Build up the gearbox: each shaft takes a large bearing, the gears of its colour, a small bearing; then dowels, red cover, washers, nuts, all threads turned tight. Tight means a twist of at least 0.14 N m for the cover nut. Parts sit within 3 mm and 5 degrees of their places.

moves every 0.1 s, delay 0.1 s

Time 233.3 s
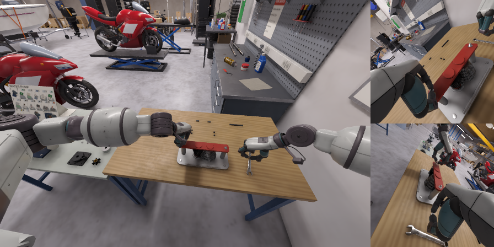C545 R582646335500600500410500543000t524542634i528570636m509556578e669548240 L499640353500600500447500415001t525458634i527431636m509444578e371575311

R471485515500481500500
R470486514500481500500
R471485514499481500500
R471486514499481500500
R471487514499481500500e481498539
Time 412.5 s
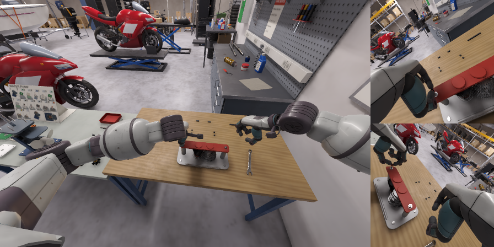C545 R578623347500600500459500591008t524538633i526578635m509554593e668563239 L499637352500600500492500400000t524457633i527430637m509445579e384604306

R557496497500516499500e508481467
R552498497500515499500e506483471
R538506496499511500500
R525507498500506500500
R510508499
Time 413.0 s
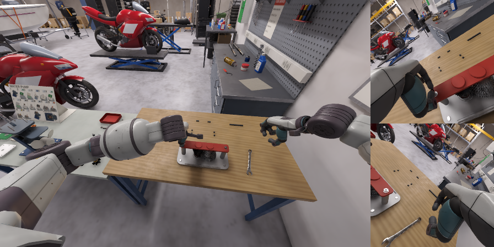C545 R605622346500600500484500599008t524538633i526578635m509554593e671555224 L499637352500600500492500400000t524457633i527430637m509445579e384604307

hold
R500500501500500499500
hold
R500500500
L500501500
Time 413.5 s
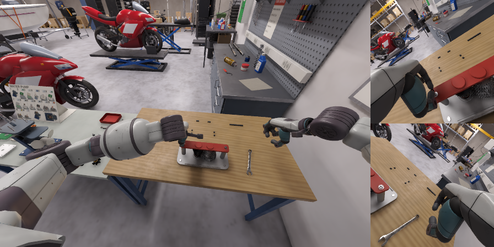C545 R607624346500600500486500599008t524538633i526578635m509554593e672555223 L499637352500600500492500400000t524457633i527430637m509445579e384604307

L500503500
L500504500
L500504500
L500504501
L499504501
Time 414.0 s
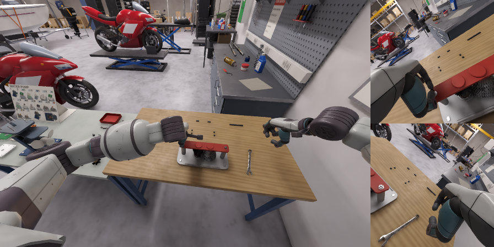C545 R607624346500600500486500599008t524538633i526578635m509554593e671555223 L499639352500600500492500400000t524457633i527430637m509445579e384605306

L499504500
L500504500
Lt502491496
hold
L500500500
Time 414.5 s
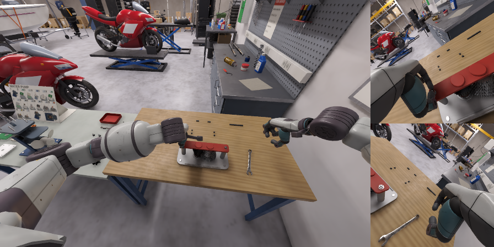C545 R607625346500600500486500599008t524538633i526578635m509554593e671555223 L499640352500600500492500400000t524457633i527430636m509445579e384605305

hold
hold
L500502500
L500504500
hold
L500502501500503500500
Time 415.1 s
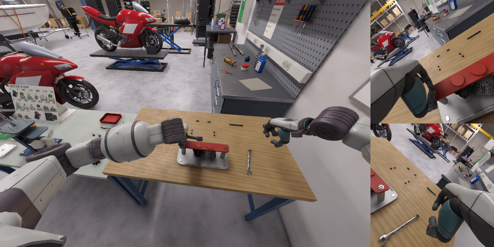C545 R607624346500600500486500599008t524538633i526578635m509554593e671555223 L499641352500600500492500400000t524457633i528430636m509445579e384606305

L500503501499522500500
L501503501499542500500e464471491
L500502501500551500500
L500502501500550499500
L500501501500546499500
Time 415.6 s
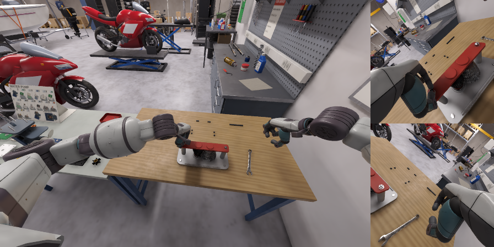C545 R607624346500600500486500599008t524538633i526578635m509554593e672555223 L499641352499600500449499414000t524457633i528430636m509445579e374597303

L500501501500543499500
L500501501499542499500
L500501501499541499500
L500501500499541499500
L500501500499541499500
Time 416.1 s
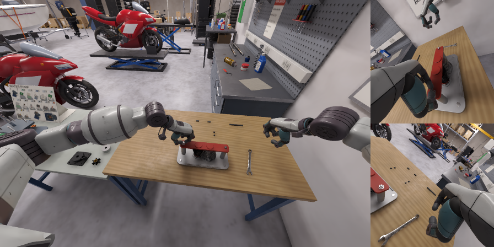C545 R607624346500600500486500599008t524538633i526578635m509554593e671555223 L499641352499600500404499472000t524457633i528430636m509445579e369586305

L500501500499543500500e521497521
L500501500500546500500
L500501500500550501500
L500501499499554501500
L500501499499556501500e548497533
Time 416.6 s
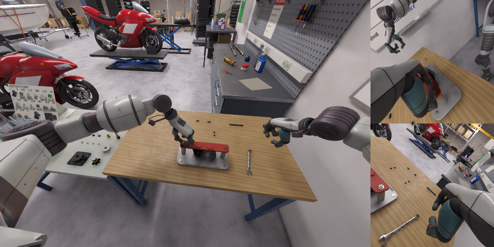C545 R607624345500600500486500599008t524538633i526578635m509554593e671555222 L500641352500600501411500546000t524457633i527429636m509445579e380585315

L500501499500557501500
L500501499500544501500
L500501500500523502500
L499501500
L499501500500501501500
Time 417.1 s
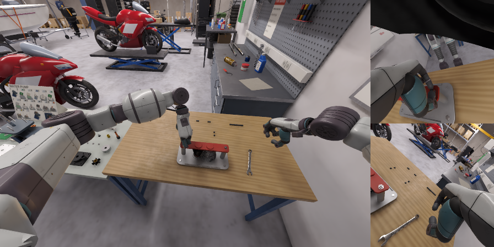C545 R607624345500600500486500599008t524538633i526578635m509554593e671555222 L499640351501600500468500595000t524457633i527430636m509445579e398584326

hold
Lt503491495i501508496
Lt502493497i501506497
Lt500498499i500502499
Lt500501500i500499500
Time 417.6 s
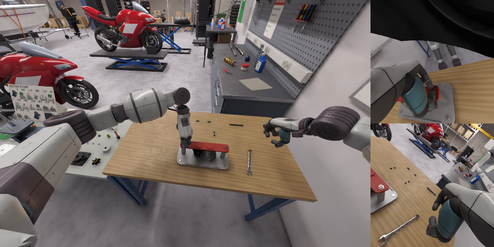C545 R607624345500600500486500599008t524538633i526578635m509554593e671555222 L500640351500600500469500595000t524457633i527429636m509445579e399583327

hold
Lt500502500i500499500
Lt500502500i500498500
Lt500504500i500496500
Li500495500
Lt500501500i499496500m500501506
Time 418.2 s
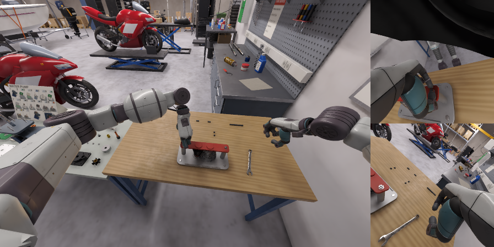C545 R607624345500600500486500599008t524538633i526578635m509554593e671555222 L499641351500600500469500595005t524460633i527426636m509445579e399583327

Lm500500507
L500500500500495500500i499500499m500500507
L500500501500476500500m500500507e480500489
L500500501500456500500m500501506
L499499502500445499500m500500505
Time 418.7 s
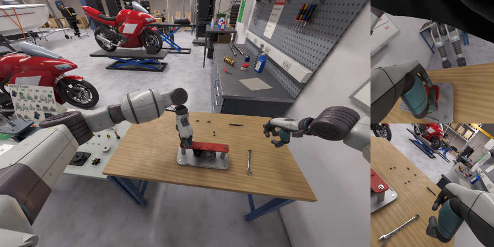C545 R607624346500600500486500599008t524538633i526578635m509554593e671555222 L499641352499600500443499582006t524461633i526423635m509446590e392584323

L498500501500444498500e452501468
L498499501500447498500
L499499501500450498500
L500500500500454498500
L500500500501457498500e475504477
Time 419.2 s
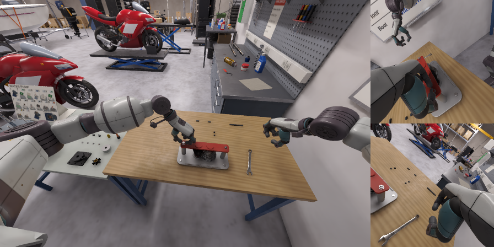C545 R607624346500600500486500599008t524538633i526578635m509554593e672555223 L499641352498600499401498515006t524461633i526423635m509445593e376584312

L499499500501458498500
L499499500501459499500
L499499500501459499500
L500501500501459499500
L500501500501456500500
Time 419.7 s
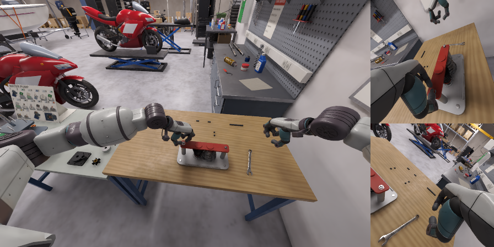C545 R607624345500600500486500599008t524538633i526578635m509554593e672555222 L499641352500600498416499446006t524461633i526423635m509445593e368587304

L500500499501454500500
L499500499501450500500
L499500499501446501500
L500500499501443502500e553538516
L501500498501443502500
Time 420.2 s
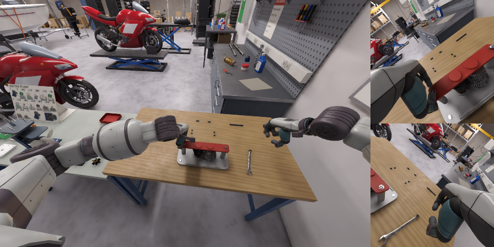C545 R607624345500600500486500599008t524538633i526578635m509554593e672555222 L498641352502600498484499401006t524461633i526423635m509445593e378601303

L501499499501458502500
L501501498501479503500
hold
hold
hold
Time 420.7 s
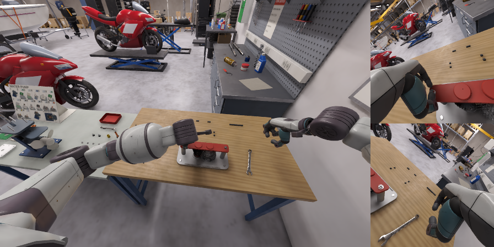C545 R607624346500600500486500599008t524538633i526578635m509554593e671555223 L498641352500600500531500405006t524461633i526423635m509445593e395613308

Lt500497500i500502500
Lt500495500i500505500
Li501505500
Lt500501500i500505500
Li501505500
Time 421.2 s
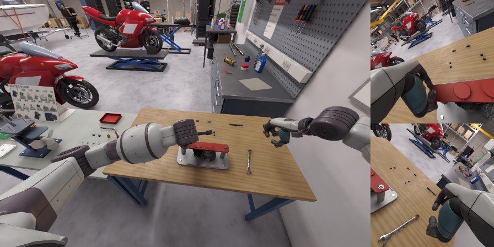C545 R607624346500600500486500599008t524538633i526578635m509554593e671555223 L498641352500600500531500405001t524458634i527428635m509445593e396613308

Li501505500
Lt500499500i500501500
Lt501495498i500502498m500500498
L501500500500507500500m500500496
L501500501500526500500t501495498i501503498e469481496
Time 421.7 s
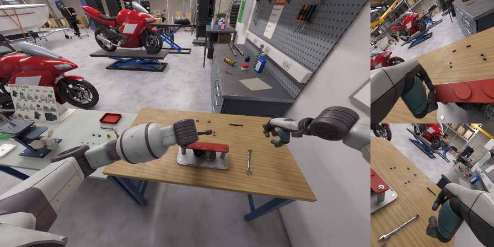C545 R607624346500600500486500599008t524538633i526578635m509554593e671555223 L498641352500600500531500405000t524459633i527431635m509445592e396613308

L501500502500545500500i501505498m500500496
L500500501499555500500t501494498m500500496
L500500501499556499500m500500496e448461485
L500500501499553498500
L500500501499550498500t501493497i501506497m500500497
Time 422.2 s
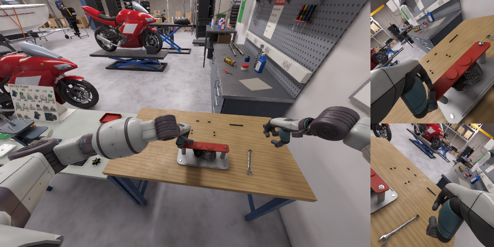C545 R607624346500600500486500599008t524538633i526578635m509554593e672555222 L499641352498600500454499411000t524458634i527431635m509445585e377599304

L500500501499546498500
L500500501499543498500t501492496i501508496m500500497
L500500501499541498500
L500500500499540499500t501490496m500499497e501477513
L500500500500540499500
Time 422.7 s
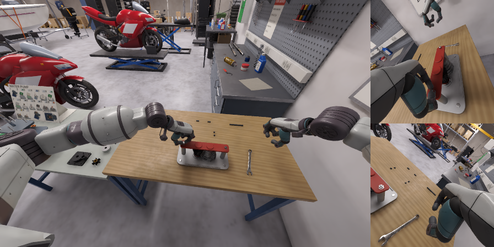C545 R607624346500600500486500599008t524538633i526578635m509554593e671555222 L500641352499600500405499468000t524458634i527431635m509445581e369586304

L500500501499541500500
L500500501499544500500
L500500500499547500500e530501524
L500500500499551500500
L500500500499554501500
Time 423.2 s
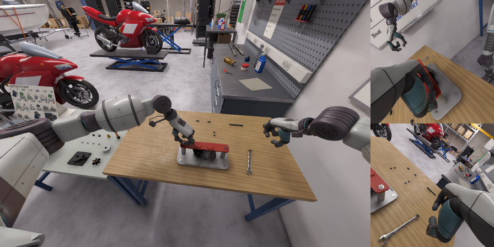C545 R607624346500600500486500599008t524538633i526578635m509554593e671555223 L500641352500600501409500541000t524457634i527430636m509444579e377582314

L500500499500556501500e549498533
L500500499500556501500
L500500499499540502500
L500500500499519502500
L500500500
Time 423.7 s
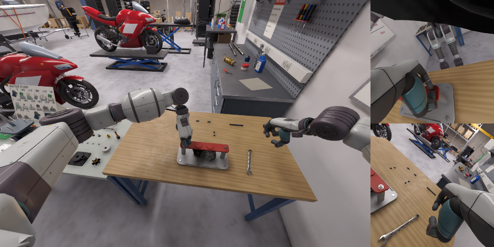C545 R607624345500600500486500599008t524538633i526578635m509554593e671555222 L499641351501600500468500595000t524457634i527430636m509444579e397582326

hold
hold
Lt501495497i501506497
Lt500499500i500501500
Lt500501500i500499500
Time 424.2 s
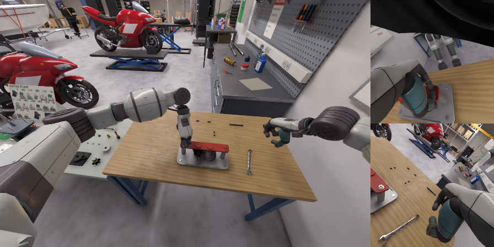C545 R607624346500600500486500599008t524538633i526578635m509554593e671555222 L500641351500600500469500595000t524458634i527430636m509444579e399582327

hold
Lt500502500i500498500
Lt500502500
Lt500504500i499494500m500501505
Lt500502499m500502509
Lt500500499m500502509
Lm500500507
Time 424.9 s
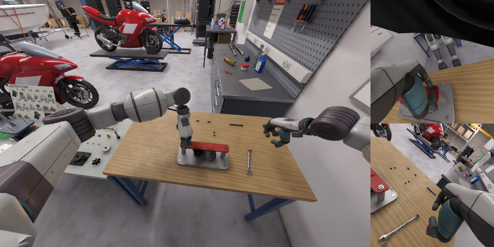C545 R607624346500600500486500599008t524538633i526578635m509554593e671555222 L500641351500600500469500595006t524461633i526423636m509446588e399582327

L500500500500492500500m499499504
L500500501500472500500m499499503e476501487
L499501502500453500500m500500502
L498500502500444499500e451501470
L498500501500444498500
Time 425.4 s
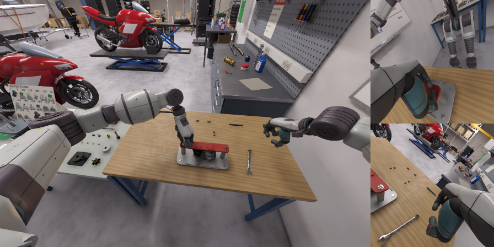C545 R607624346500600500486500599008t524538633i526578635m509554593e671555222 L500641352498600500432499574006t524460633i526423636m509446593e391582323

L499499501501448498500
L500500500501451498500
L500500500501455498500
L499500500501458498500
L499500500501460498500
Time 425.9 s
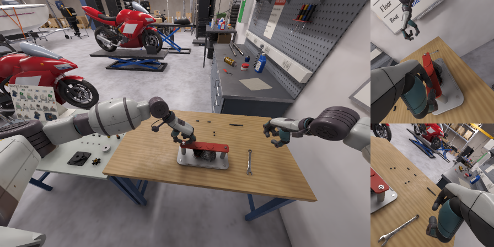C545 R607624346500600500486500599008t524538633i526578635m509554593e671555222 L499641352499600499400499498006t524460633i526423636m509446593e372581310

L499500500501461499500
L499500499501461499500
L499500500501460499500
L499501499501457500500
L499501499501454500500
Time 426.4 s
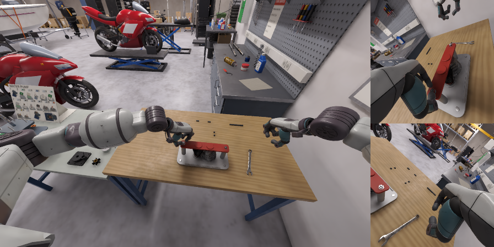C545 R607624346500600500486500599008t524538633i526578635m509554593e671555222 L499641352500600499424499435006t524460633i526423636m509446593e368586304

L500500499501450500500
L500500499501446501500
L500500499501443501500e552538517
L500500498501443502500
L500499499501458502500
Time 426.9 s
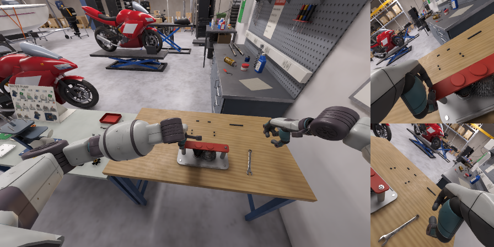C545 R607624346500600500486500599008t524538633i526578635m509554593e672555223 L498641352502600499503499400006t524460633i526423636m509446593e382603306

L501501498500479502500
hold
hold
hold
Lt500498500i500503499
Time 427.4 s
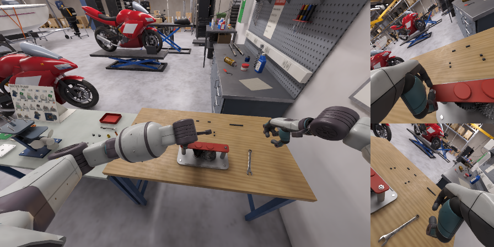C545 R607624346500600500486500599008t524538633i526578635m509554593e672555223 L498641352501600500531499405006t524460633i526423636m509446593e395610309

L501500500500500501500t501495500i501506499
hold
Lt501500500i500505500
Lt500502500i500504501
L499500501t500501500i500500501
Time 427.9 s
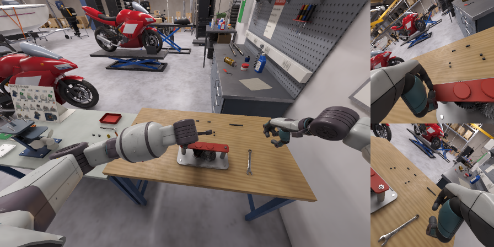C545 R607624346500600500486500599008t524538633i526578635m509554593e671555223 L498641352500600500531500405000t524458633i527429635m509446593e395610310

Lt500497498i500502498m500500499
Lm500500497
Lt500494498i501503498m500501496
Li500504499m500500496
L500500501500507500500i501504498m500500496
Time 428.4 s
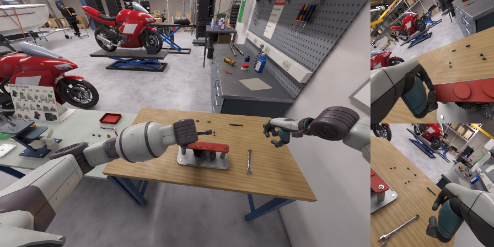C545 R607624346500600500486500599008t524538633i526578635m509554593e671555223 L498641352500600500531500405000t524458633i527430635m509446589e395610309

L500500501500526500500t501494498i501505498m500500496e471480496
L500500502500545500500t501493497i501506497m500500496
L500500502500555500500t502492497m500500497e445461485
L500500501500556499500i501506497m500499497
L500500501500553499500t501491496i501507497m500499497
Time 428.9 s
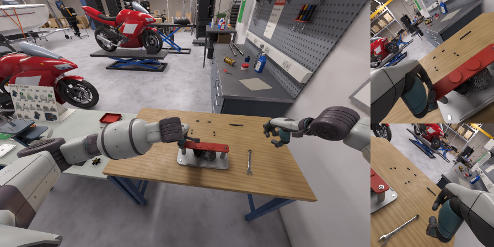C545 R607624346500600500486500599008t524538633i526578635m509554593e672555223 L499641352498600500471499404000t524458634i527430635m509446584e381600307

L501500501499550498500e470467492
L501500501499546498500t501490495m500499497
L500500501499542498500
L500500500499540499500
L500500500499539499500e502479512
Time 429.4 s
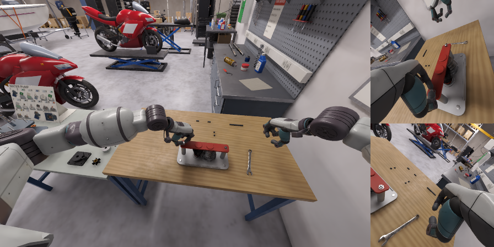C545 R607624346500600500486500599008t524538633i526578635m509554593e672555223 L499641352499600501411499455000t524458634i527430635m509444579e368585305

L501500500499539499500
L500500500499539500500
L500501500499542500500
L501501500499544500500e527501523
L501501499499548500500
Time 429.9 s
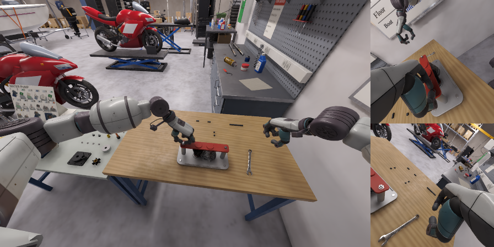C545 R607624346500600500486500599008t524538633i526578635m509554593e671555223 L499641352500600501402500522000t524457634i527429636m509444579e373580312

L500501499499552501500
L500501499500556501500e548500531
L500501498500557502500
L500501498500546502500
L500500499499525502500
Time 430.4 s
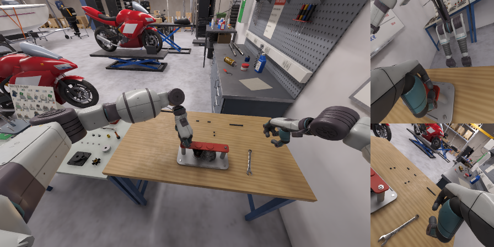C545 R607624346500600500486500599008t524538633i526578635m509554593e671555222 L499641351501600501457500590000t524457634i527429636m509444579e392580325

hold
hold
hold
Lt501493497i501507497
Lt500498499i500502499
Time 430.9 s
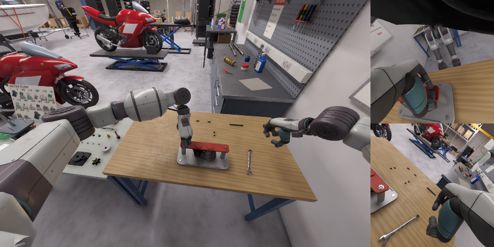C545 R607624346500600500486500599008t524538633i526578635m509554593e671555222 L500641351499600500469500595000t524457634i527430636m509444579e399580328

Lt500501500i500499500
hold
Lt500501500i500498500
Lt500503500i499496500m500501503
Lt500504500i499494500m500501508
Lt500502500m500502509
Lm500500508
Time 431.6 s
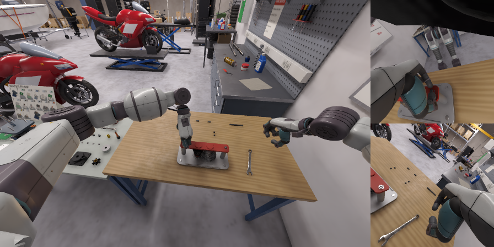C545 R607624346500600500486500599008t524538633i526578635m509554593e671555222 L500641351499600500469500595006t524461634i526424636m509446585e399580328

Lm500500506
L500501500500497500500
L500501501500478500500e481499490
L500500502500458500500
L498499502501446499500
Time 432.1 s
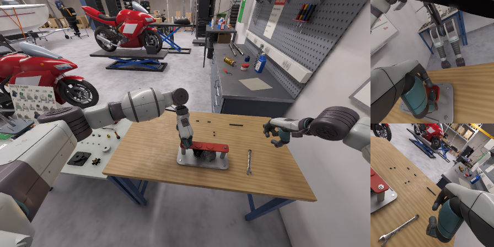C545 R607625346500600500486500599008t524538633i526578635m509554593e671555222 L499641352498600500452499588006t523461634i526423636m509446592e396580327

L498500500501444498500e450500469
L498500501501447498500
L500499501500451498500
L501499501501455497500t501500500
L500499500501458498500
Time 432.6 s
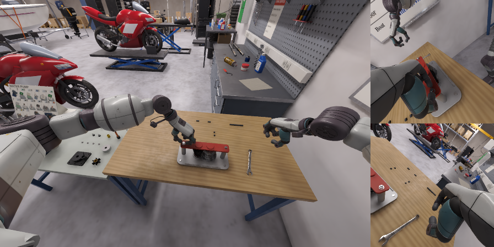C545 R607624346500600500486500599008t524538633i526578635m509554593e672555222 L499641352498600499402498518006t524461634i526423636m509446592e376579314

L499500499501460498500e480505480
L499500500501460498500
L499500500501460499500
L499500500501460499500
L500500499501459499500
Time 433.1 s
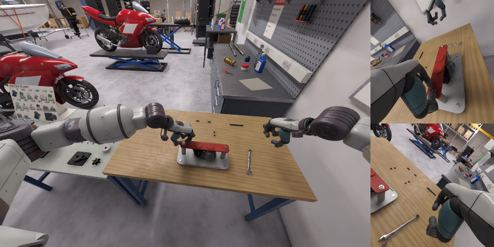C545 R607624345500600500486500599008t524538633i526578635m509554593e672555222 L499641352499600499413498451006t524461634i526423636m509446592e368581306

L500500499501456500500
L500500499501452501500
L500500500502447501500e535534511
L500501499502444501500
L500499499501443501500e556537519
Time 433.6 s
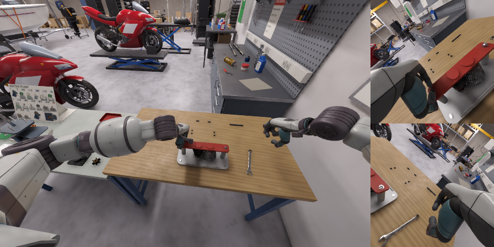C545 R607624346500600500486500599008t524538633i526578635m509554593e672555223 L498641352501600499476499403006t524461634i526423636m509446592e375595306

L501501497501451502500
L501500498501470502500
hold
hold
hold
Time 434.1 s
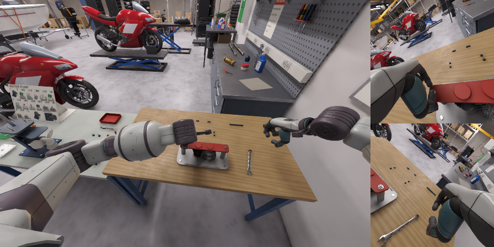C545 R607624346500600500486500599008t524538633i526578635m509554593e671555222 L498641352501600500531500405006t524461634i526423636m509446592e393608310

Lt500499500i501502500
Lt500495500i501505500
Li501506500
Lt500499500i501506500
Lt500502499i500506499
